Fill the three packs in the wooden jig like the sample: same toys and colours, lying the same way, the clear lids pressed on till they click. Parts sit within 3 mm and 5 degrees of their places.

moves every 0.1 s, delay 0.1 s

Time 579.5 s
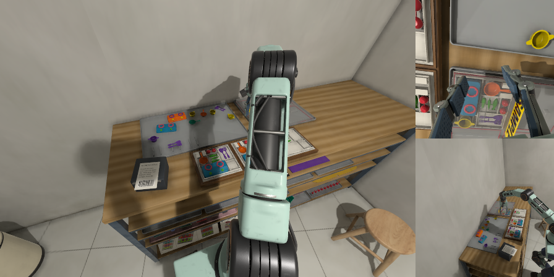C545 R557632428506600507432499574065e534540340

R452504533502501497500
R465508524501501498500
R479511514
R492507506501500500500
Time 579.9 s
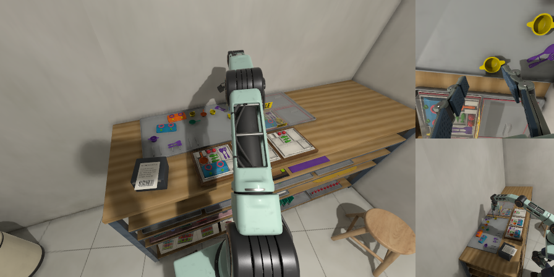C545 R535635442511599508434501575065e523555349

hold
hold
hold
R500507501
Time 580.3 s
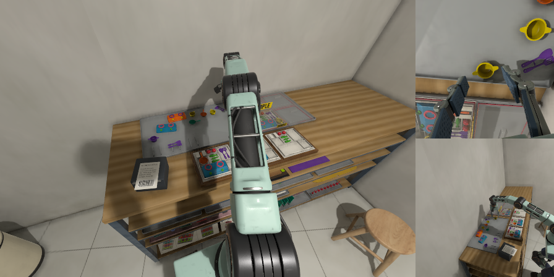C545 R534636443511599509434500575065e522555349

R500514503
R500514502
R500510501
R500506500
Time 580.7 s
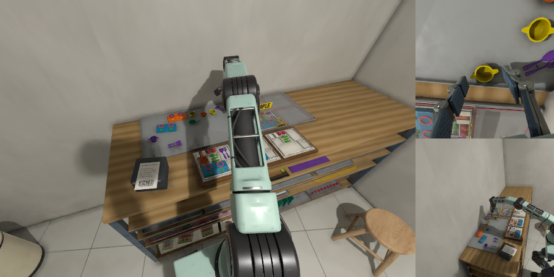C545 R534640444511599509434500575065e523558350

R500505500
hold
hold
R500499500500500500484
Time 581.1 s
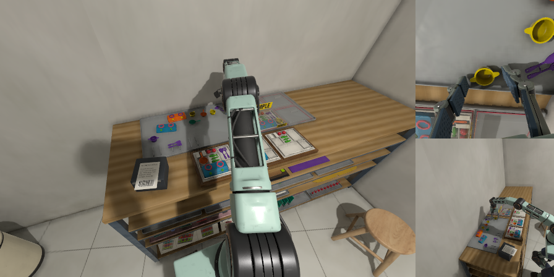C545 R534642444511599509434500575065e522558351

hold
hold
hold
hold
